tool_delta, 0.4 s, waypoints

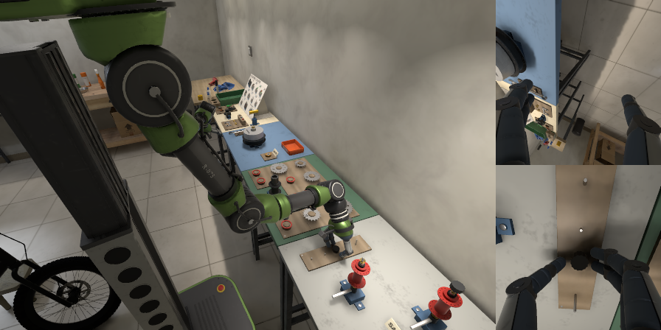R 264 771 551, 0 100 0, -44 0 90, 36, tips 0 -27 145, 12 26 147, -12 26 147. L -279 665 1269, 14 88 46, -87 33 -37, 126, tips 0 75 145, 12 -74 147, -12 -74 147. Camera 1620, -5 56 83, 100 8 0

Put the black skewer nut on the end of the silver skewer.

R500500500500500500490t500504500i500495500m500495500 L500500500500500500500
